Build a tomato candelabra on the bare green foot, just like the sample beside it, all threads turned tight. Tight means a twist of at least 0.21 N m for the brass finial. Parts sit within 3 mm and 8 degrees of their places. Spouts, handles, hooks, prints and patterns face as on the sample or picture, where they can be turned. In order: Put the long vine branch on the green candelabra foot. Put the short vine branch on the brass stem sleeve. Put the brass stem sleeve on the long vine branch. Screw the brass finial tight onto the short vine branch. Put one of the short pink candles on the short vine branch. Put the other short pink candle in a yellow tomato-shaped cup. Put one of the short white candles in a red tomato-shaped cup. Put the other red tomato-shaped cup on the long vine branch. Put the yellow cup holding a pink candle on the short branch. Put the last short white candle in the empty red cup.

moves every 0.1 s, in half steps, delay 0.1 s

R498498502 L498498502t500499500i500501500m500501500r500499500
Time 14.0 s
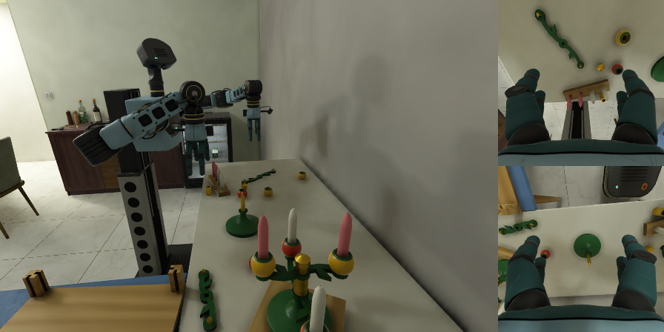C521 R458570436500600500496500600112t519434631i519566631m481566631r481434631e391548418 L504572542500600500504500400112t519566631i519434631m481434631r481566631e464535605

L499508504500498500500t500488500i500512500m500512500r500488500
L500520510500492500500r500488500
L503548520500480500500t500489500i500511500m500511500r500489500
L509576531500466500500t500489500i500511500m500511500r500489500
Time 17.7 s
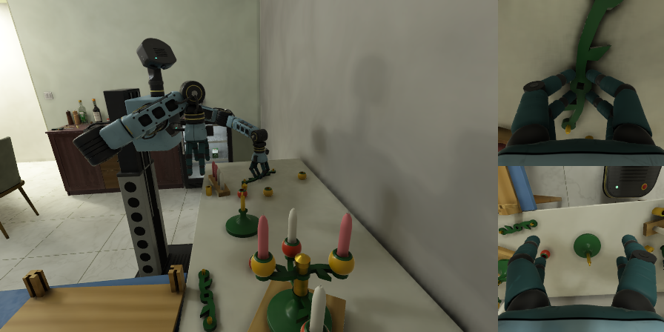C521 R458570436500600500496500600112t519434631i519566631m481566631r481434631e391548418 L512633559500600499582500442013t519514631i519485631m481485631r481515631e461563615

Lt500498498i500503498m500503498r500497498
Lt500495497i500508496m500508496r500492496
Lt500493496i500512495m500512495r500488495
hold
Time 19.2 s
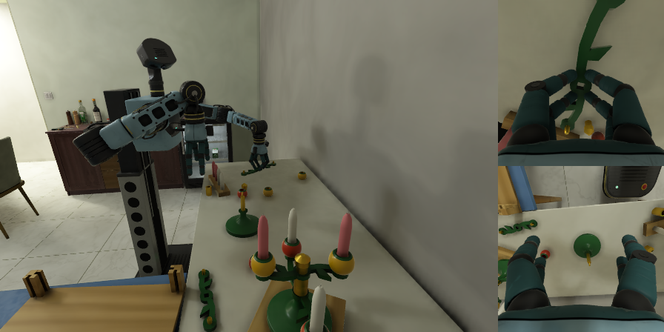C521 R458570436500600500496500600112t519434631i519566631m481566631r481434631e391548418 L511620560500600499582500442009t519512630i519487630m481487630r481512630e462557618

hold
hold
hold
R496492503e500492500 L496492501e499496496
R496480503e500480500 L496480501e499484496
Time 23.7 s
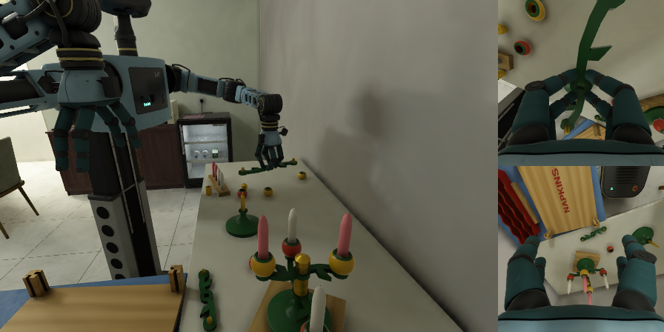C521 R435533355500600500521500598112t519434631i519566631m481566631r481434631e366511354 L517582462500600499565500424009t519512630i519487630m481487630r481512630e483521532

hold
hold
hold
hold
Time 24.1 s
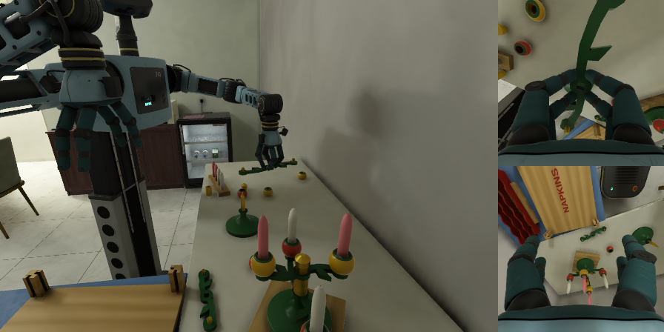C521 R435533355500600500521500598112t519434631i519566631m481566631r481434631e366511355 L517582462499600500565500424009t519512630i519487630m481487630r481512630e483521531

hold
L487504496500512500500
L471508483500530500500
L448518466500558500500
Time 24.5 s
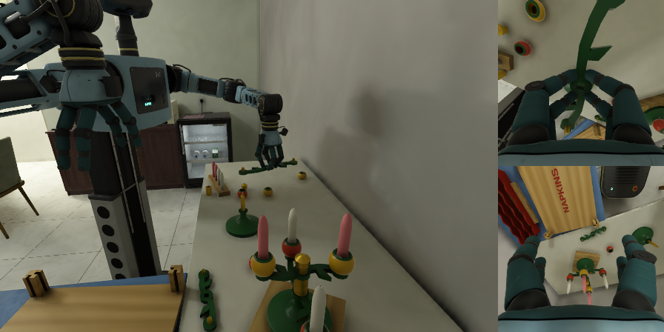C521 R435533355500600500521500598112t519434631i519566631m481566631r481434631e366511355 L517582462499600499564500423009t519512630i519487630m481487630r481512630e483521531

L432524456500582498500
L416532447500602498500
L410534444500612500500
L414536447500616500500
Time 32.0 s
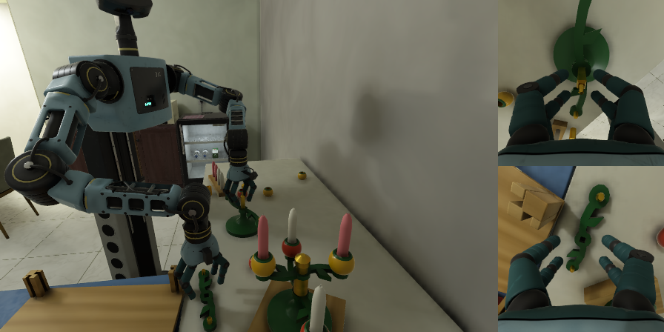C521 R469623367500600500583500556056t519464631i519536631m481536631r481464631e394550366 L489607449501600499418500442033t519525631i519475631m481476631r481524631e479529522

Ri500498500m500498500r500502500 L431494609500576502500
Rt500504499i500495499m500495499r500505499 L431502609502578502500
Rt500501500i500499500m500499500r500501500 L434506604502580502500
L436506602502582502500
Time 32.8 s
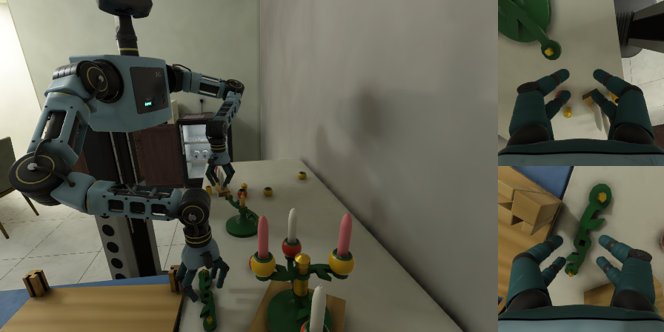C521 R469625367500600500583500556049t519467631i519532631m481532631r481468631e394551367 L467606483501600499406501533032t519525631i519476631m481476631r481524631e480522553

L432516606502582500500
L435528600502582500500e460502578
L442542589502582502500e451522575
L454552568502576502500e456534554
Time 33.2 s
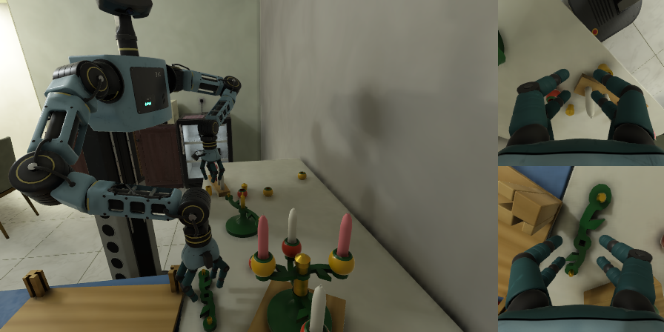C521 R469625367500600500583500556050t519467631i519533631m481533631r481467631e394551367 L456609501501600499433501574032t519525631i519476631m481476631r481524631e475519567

L469558546502564500500e467536534
R498500500 L482548525502544500500e480530515
L492534511500526500500e490520502
L497516505
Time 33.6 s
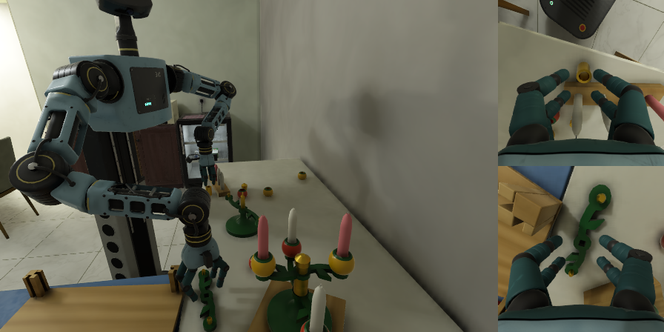C521 R469625367500600500583500556050t519467631i519533631m481533631r481467631e394551367 L450618510500600499467501594032t519525631i519476631m481476631r481524631e468525574

L498508500500504500500
hold
hold
hold
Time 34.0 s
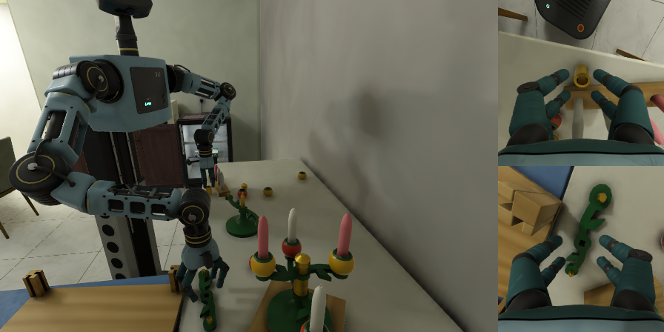C521 R469625367500600500583500556050t519467631i519533631m481533631r481467631e394551367 L450621510500600500472500596032t519525631i519476631m481476631r481524631e468526574

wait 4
R502514502t500509500i500491500m500491500r500509500 L498514502t500494500i500505500m500506500r500495500
R504528501t500512500i500488500m500488500r500512500 L497528505
R505538503t500512500i500488500m500488500r500512500 L497538505t500494500i500505500m500506500r500495500
R503538504t500512500i500488500m500488500r500512500 L496536503t500494500i500505500m500506500r500495500
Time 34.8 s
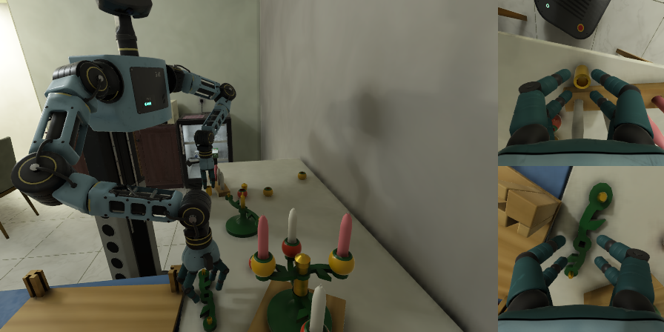C521 R469627367500600500583500556038t519474631i519527631m481527631r481473631e395552367 L450622511500600500472500596025t519520631i519479631m481479631r481521631e468527573

R500530502t500511500i500488500m500488500r500512500 L498524500t500494500i500505500m500506500r500495500
R498520500t500503499i500495499m500495499r500505499 Lt500494500i500505500m500506500r500495500
R498512500t500506498i500491497m500491497r500509497 L498504500t500494500i500505500m500506500r500495500
Rt500507497i500489495m500489495r500511495 Lt500494500i500505500m500506500r500495500
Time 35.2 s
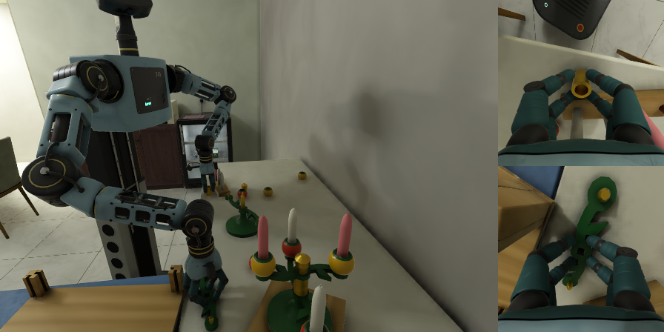C521 R470633367500600500583500556013t519486631i519515631m481515631r481485631e397554369 L449627511500600500472500596013t519513631i519484631m481486631r481516631e468530571

Ri500490496r500510496 Lt500494500i500505500m500506500r500495500
Rt500507498 Lt500494500i500505500m500501500r500495500
R498506502i500492497m500490497 Li500505500m500500499r500499500
Li500506500
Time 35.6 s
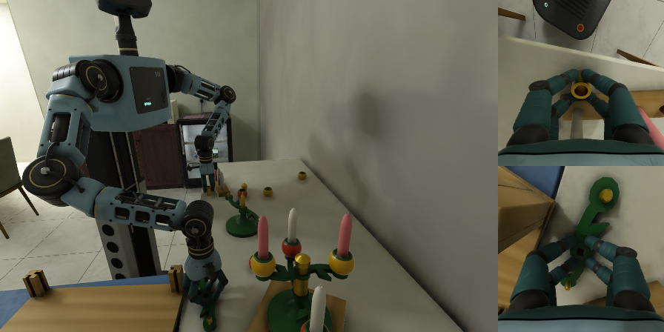C521 R470633367500600500583500556010t519487630i519513630m481513630r481487630e397554370 L449628511500600500472500596001t519507632i519490631m481490632r481511631e468530571

Lt500496498i500504498m500506498r500496498
Lt500493496i500508496m500512496r500490496
Lt500490495i500512493m500516494r500486494
L498496500m500514494
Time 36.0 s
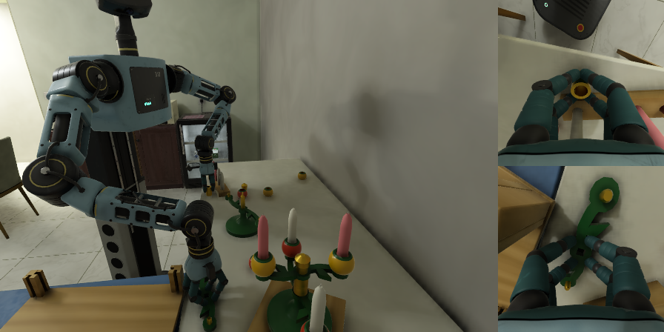C521 R470633367500600500583500556010t519487630i519513630m481513630r481487630e397554370 L449628511500600500472500596000t519505631i519492631m481492631r481509631e468530571

L498484500500498500500t499494497i500509496m500509496r500492497
L502468498500490500500
L508444487500466500500
L517424471500440500500
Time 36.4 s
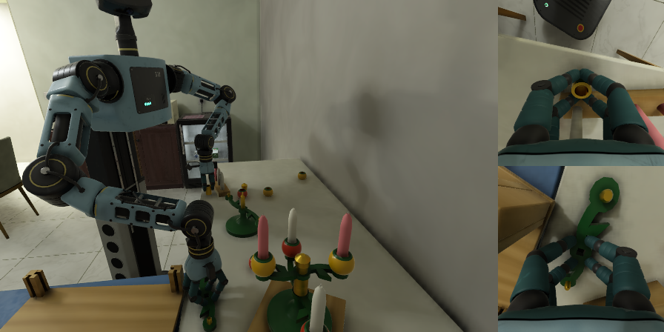C521 R470633367500600500583500556010t519487630i519513630m481513630r481487630e397554370 L449626511500600499470500595000t519504631i519492631m481494631r481507630e468529572

L532414448500420500500
L545418430502410500500t499493497i500510496m500510496r500491496
L555432414500410500500t499492496i500511495m500511495r500490495
L559444403500410500500t499491496i500512494m500512494r500489495
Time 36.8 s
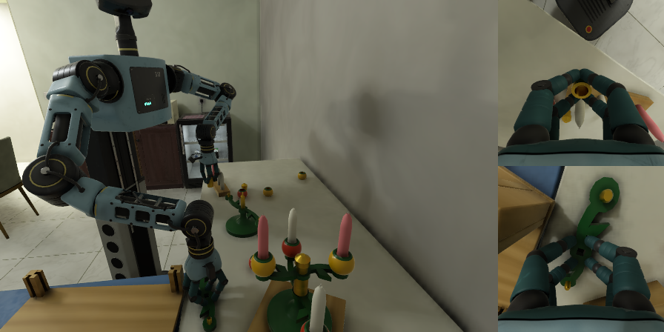C521 R470633367500600499583500556010t519487630i519513630m481513630r481487630e397554370 L454612504500600500434500575000t519504631i519492631m481494631r481507630e469526572

L559454401500410500500
L559458403500406500500
L557462405498404498500
L558462407498404498500
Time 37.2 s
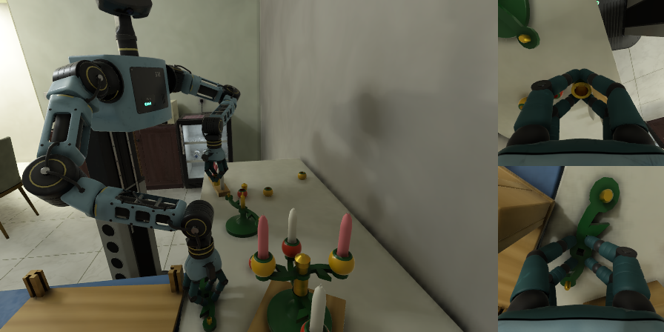C521 R470633367500600500583500556010t519487630i519513630m481513630r481487630e397554370 L464604487499600501405499530000t519504631i519493631m481494631r481507630e475529560

L558462407500404498500
L559460405500406498500
L561460401500412498500
L564460398498418498500
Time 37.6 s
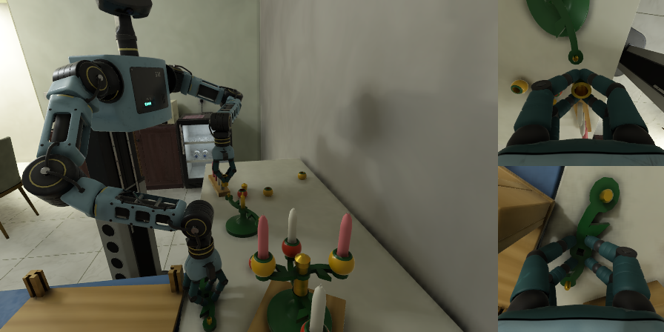C521 R470633367500600500583500556010t519487630i519513630m481513630r481487630e397554370 L475597471499600501404500473000t519504631i519492631m481494631r481507630e479531546

L564462396498424498500
L565466400498426498500
L553476416500432498500
L541488439499440496500
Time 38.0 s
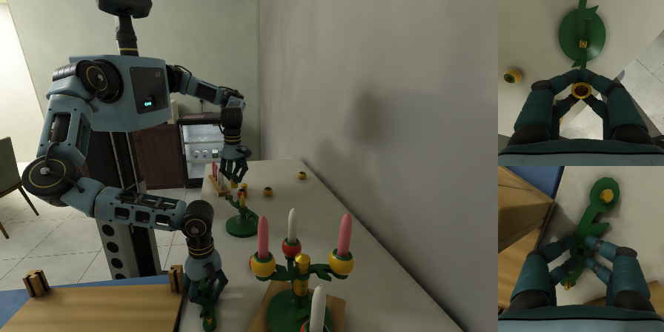C521 R470633367500600500583500556010t519487630i519513630m481513630r481487630e397554370 L486591453499600500427499432000t519504631i519492631m481494631r481507630e480531529

L525498466499456496500
L514502486497474496500
L506504497498488498500
hold
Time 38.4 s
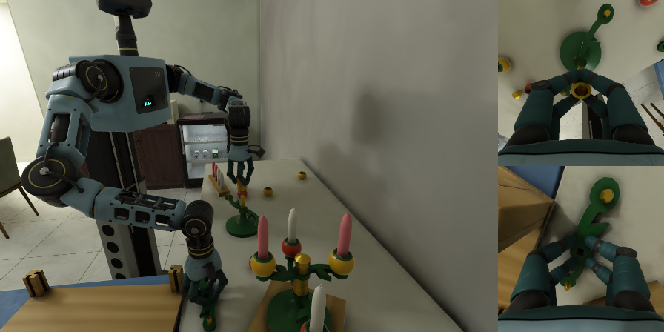C521 R470633367500600500583500556010t519487630i519513630m481513630r481487630e397554370 L491589444500600500450500413000t519504631i519492631m481494631r481507630e479530520

L498500502500498498500
hold
hold
hold
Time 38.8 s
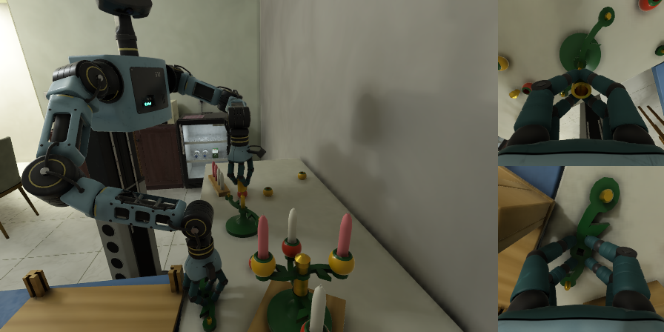C521 R470633367500600500583500556010t519487630i519513630m481513630r481487630e397554370 L491590444500600500452500412000t519504631i519492631m481494631r481507630e479530520

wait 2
L502500502500500502500t499491495i500514493m500513493r500488494
L505504503t499490495
L505512503
L503520504t499493497
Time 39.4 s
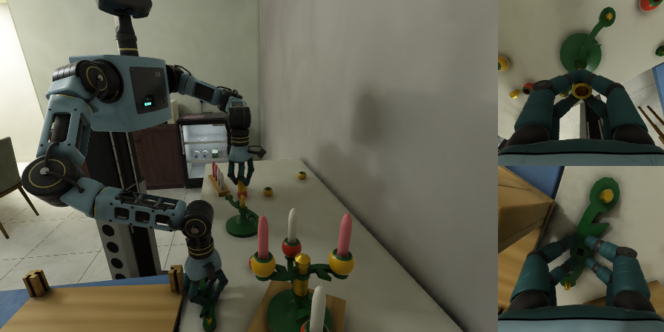C521 R470633367500600500583500556010t519487630i519513630m481513630r481487630e397554370 L492590444500600500452500412000t519501630i519495630m481494630r481507630e478530520

L500528502m500513493
L498534502
L498544500
L498552502r500487494
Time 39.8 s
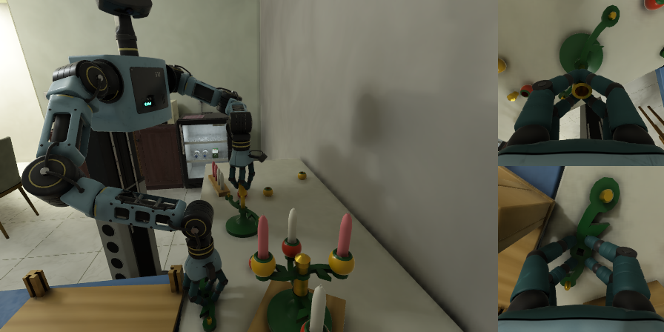C521 R470633367500600500583500556010t519487630i519513630m481513630r481487630e397554370 L492595445500600500452500412000t519502630i519495630m481494630r481507630e478532519

L498554502
L498550502
L498540502
L500528502
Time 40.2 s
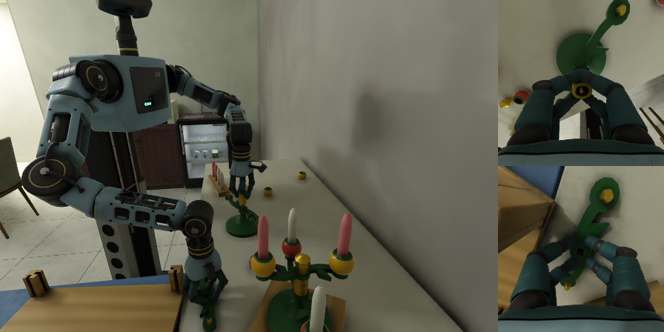C521 R470633367500600500583500556010t519487630i519513630m481513630r481487630e397554370 L492604445499600500452500412000t519502630i519495630m481495630r481507630e476535518

L498514500
hold
hold
hold
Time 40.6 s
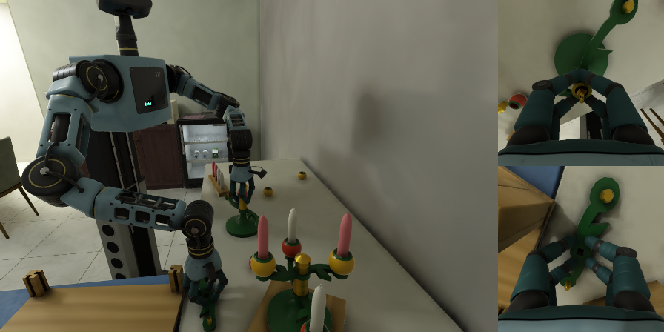C521 R470633367500600500583500556010t519487630i519513630m481513630r481487630e397554370 L492608445500600500452500412000t520501630i519495630m481495630r481507630e475537518

R498492502 Lr500488494
R498474502500502500500 L500496502t499501498i500504497m500505496r500495496
R503442508500510500500 Lt499514501i500490500m500491500r500508500
R507410515500520500500m501490496r501509497 L498492502t499521502i500481502m500481501r500518501
R519394531500532500500m501490496r501509497 L496480503500498500500t499523502i500479502m500480501r500519502
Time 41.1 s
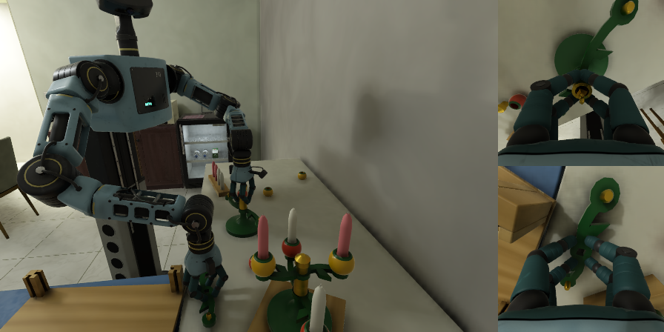C521 R470627367500600500584500554010t519487630i519513630m481513630r481487630e396553368 L492608445499600500452500412001t519508630i519491629m481491630r481510630e475537518

R532394545500538500500m501490496r501509497 L499466504500494500500t500516500r500516501
R545408566500542500500m501490496r501509497 L502436512500482500500t500506500i500493500m500494500r500507500
R556424580500544500500 L508414521500466500500i500498500r500502500
R564442591500546500500 L515414542500450500500t500498500r500499500
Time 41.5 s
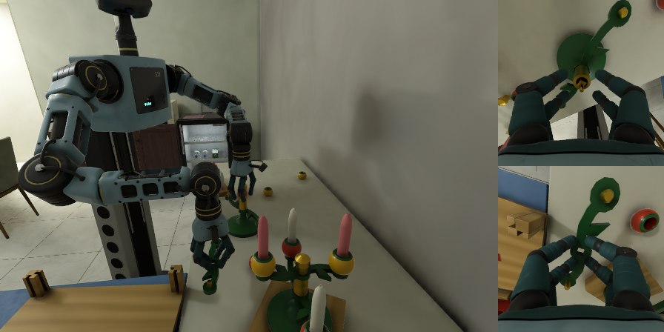C521 R476610375500600500594500534010t519487630i519513630m481513630r481487630e398552368 L492600445500600500457500410037t519527631i519474631m481474631r481527631e476535519

R567454598500546500500 L522432559500440500500t500499500
R562462603500544500500 L527462577502436500500
R554464605500544500500 L533488590502436502500
R542466607500544500500 L535510600502436502500
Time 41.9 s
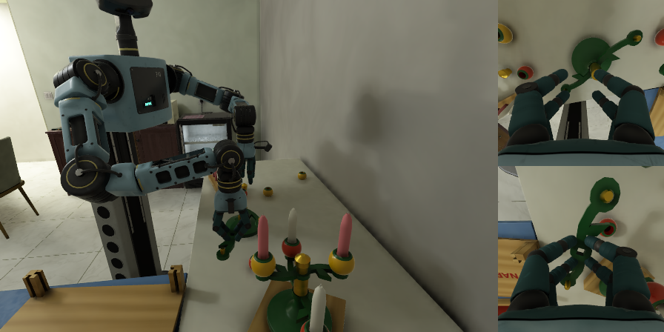C521 R487603392500600499600500507010t519487630i519513630m481513630r481488630e411556376 L496590455500600500491500400036t519526631i519474631m481474631r481526631e479531529

R534466610500544498500 L534524608500436502500
R523466614500544498500 L526532609500436500500
R514466619500544498500 L518534611500436500500
R504466623500540500500 L508534608502436500500
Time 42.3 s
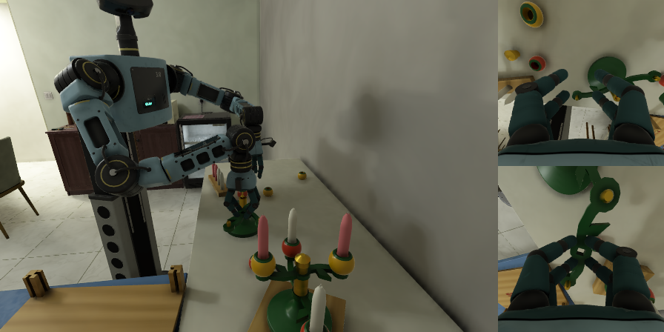C521 R493597410500600499598500481010t519487630i519513630m481513630r481488630e421559387 L502594473499600499529500404036t519526631i519474631m481474631r481526631e478533544

R496468624500538500500i501492497m501489495r501509496 L497534608502436500500
R492476625500536500500 L487534607502438500500
R490486621502536498500 L477536609502438500500
R490502601502534500500 L466538611500438500500
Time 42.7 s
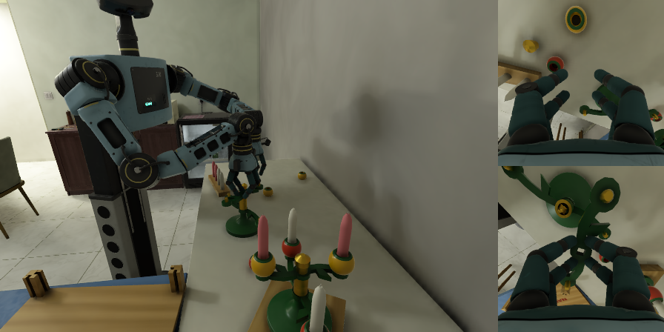C521 R493592432500600499591500459010t519487630i519513630m481513630r481488630e427561400 L502600492500600500563500422036t519526631i519474631m481474631r481526631e473534560

R491514570502530500500 L458542614500440502500
R494520537500520500500i501492498m501490496r501509497 L455554609500440502500
R496518515500512500500 L457566598502440502500
R496512503 L466576575502446500500
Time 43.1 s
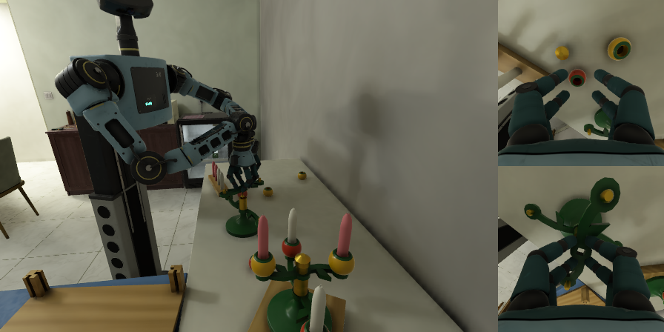C521 R492594444499600499583500444010t519487630i519513630m481513630r481487630e428563410 L495608511499600499587500450036t519526631i519474631m481474631r481526631e463534576

L474574551502454500500
L486558527502468500500
Ri501492497m501490496r501509496 L494536513502480500500
L496518503
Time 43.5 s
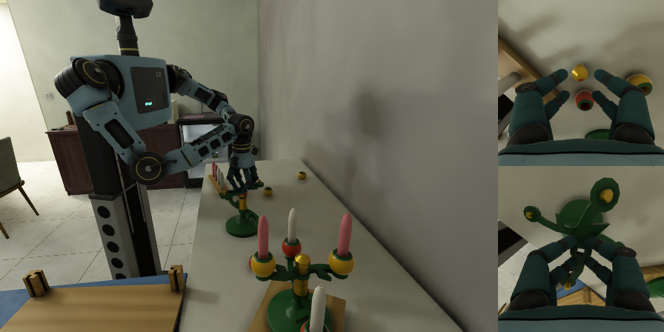C521 R492596444499600499582500443010t519487630i519513630m481513630r481487630e428563411 L492620520499600500597501474036t519526631i519474631m481474631r481526631e456535581

hold
R498498498500502498500 L498502498500500500500
hold
hold
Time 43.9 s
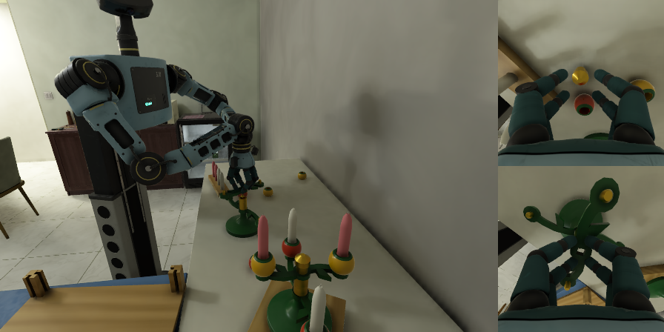C521 R492596444500600499582500443010t519487630i519513630m481513630r481488630e427563411 L492622520499600500597501476036t519526631i519474631m481474631r481526631e456536581

hold
Ri501492497m501490496r501509497
R498500498i501492497m501490496r501509497
R497500496i501492497m501490496r501509497 L497498496
Ri501492496m501490495r501509496
Ri501492497m501490496r501509496 L497498496
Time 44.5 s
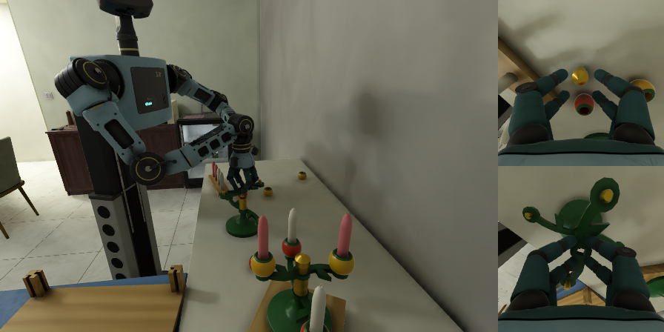C521 R492596444500600499582499442010t519487630i519513630m481513630r481488630e427564411 L492622520499600500597501476036t519526631i519474631m481474631r481526631e456536580

Ri501492497m501490496r501509496
Ri501492497m501490496r501509496
Ri501492497m501490496r501509497
Ri501492497m501490496r501509497 L496500499t500495500i500505500m500505500r500495500
R494498499502498502500i501492497m501490496r501509497 L494512501
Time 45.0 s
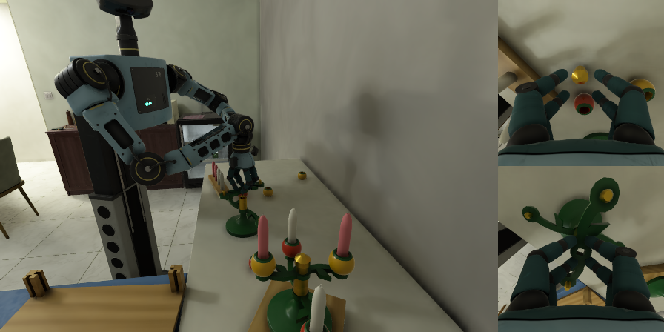C521 R492596444500600499582499442010t519487630i519513630m481513630r481488630e427564411 L492622520499600500597501476036t519526631i519474631m481474631r481526631e456536580

R492498499i501492497m501490496r501509496 L494526503498500498500t500495500i500505500m500505500r500495500
R494508499i501492497m501490496r501509496 L494536503t500495500i500505500m500505500r500495500
R496518501i501492497m501490496r501509496 L496536501t500495500i500505500m500505500r500495500
R496526501i501492497m501490496r501509497 L498524498t500495500i500505500m500505500r500495500
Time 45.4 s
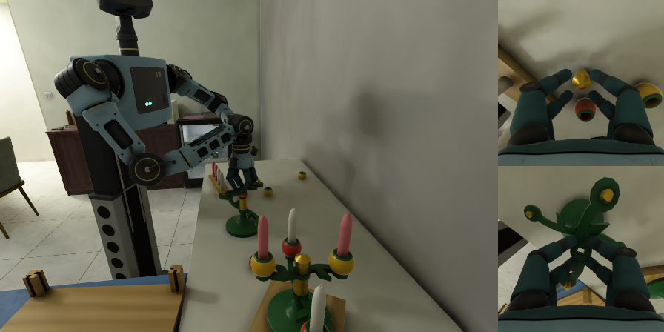C521 R492596444499600500582501443010t519487630i519513630m481513630r481488630e427564411 L491626521500600499597500476022t519519631i519480631m481480631r481519631e455537580

R496528499i501492497m501490496r501509497 Lt500495500i500505500m500505500r500495500
R498526498i501492497m501490496r501509497 L498502498t500495500i500505500m500505500r500495500
R498520498i502492497m501490496r501509496 Lt500495500i500505500m500505500r500495500
R498512498t499506498i502492497m501490496r502509496 Lt500495500i500505500m500505500r500495500
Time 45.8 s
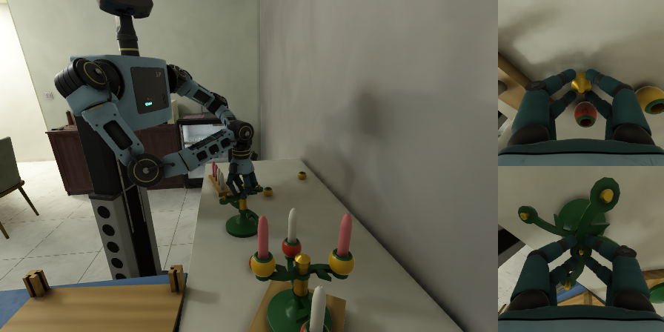C521 R492601444499600500582501443010t519487630i519513630m481513630r481488630e426565411 L491629520500600499597500476011t519513631i519486631m481486631r481514631e455539579

Ri502492497m502490496r502509496 Lt500495500i500505500m500505500r500495500
Ri502492497m502490496r502509496 Lt500499499i500502499m500501499r500498499
Ri502492497m502490496r502508497 Lt500496498i500506497m500506497r500493497
Ri502492497m502490496r502508497 Lt500493497i500511495m500511495r500489495
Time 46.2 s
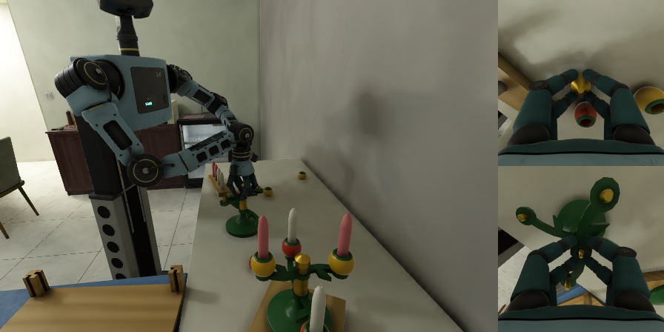C521 R492602444499600500582501443010t519487630i519513630m481513630r481488630e425565411 L491629521500600499597500476005t519510631i519488631m481488631r481511631e455539579

Ri502492497m502490496r502508497 Lt500492496i500513494m500513494r500487494
Ri502492497m502490496r502509497 Lt500492497m500512495
Ri502492497m502490496r502509497
Ri502492497m502490496r502509496 Lr500489495
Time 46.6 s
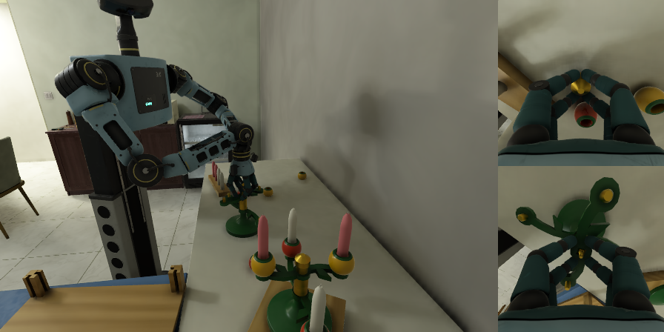C521 R492602444499600500582501443010t519487630i519513630m481513630r481488630e425565411 L491629521500600499597500476000t519507630i519491630m481491630r481509630e455539579

Rt500505498i501494498m501492497r501507497 L498496498t499493497i500512495m500512495r500488495
R498498498t500502499i500498499m500497499r500502499 L498484498502496500500r500487494
R498496498t500499500i500501500m500501500r500499500 L499466496502492500500t499492496i500513494
Rt500497500i500503500m500503500r500497500 L505436481500480500500
